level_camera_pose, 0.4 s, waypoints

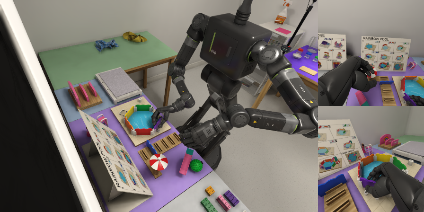R 53 824 692, -34 74 -59, -92 -12 38, 16, tips 15 31 125, 21 62 125, 4 62 125, -13 61 122, -27 63 109. L 154 621 477, -49 76 42, 65 0 76, 18, tips 15 -30 125, 21 -63 125, 4 -63 126, -12 -63 122, -27 -65 109. Base. Camera 884, 5 70 71, 100 -8 0
R513706423466574441408488538016t500500500i500500500m500500500r500500500l500500500 L538655369451576542565500576018t500500500i500500500m500500500r500500500l500500500 B500500500

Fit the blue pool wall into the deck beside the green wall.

R513701423466574441408488538018t500499500i500501500m500501500r500501500l499502500 L538655369451576542565500576017
